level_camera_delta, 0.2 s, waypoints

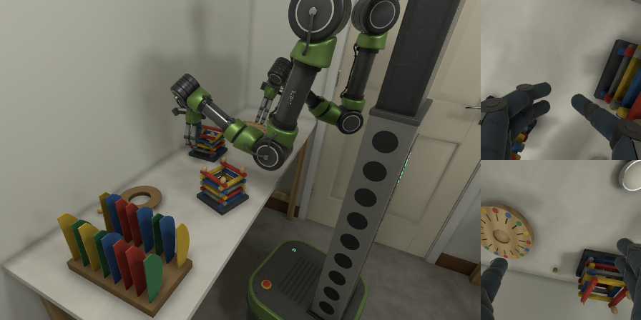R 119 408 1144, -24 95 19, -19 14 -97, 125, tips 0 -72 145, 12 71 146, -12 70 146. L -151 468 942, -3 100 0, 25 0 97, 23, tips 0 21 145, 12 -20 147, -12 -19 147. Base. Camera 1381, 3 50 87, 100 -5 0

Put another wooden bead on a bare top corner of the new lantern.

Rt500500500i500500500m500500500 L475521449503546516501t500500500i500500500m500501500
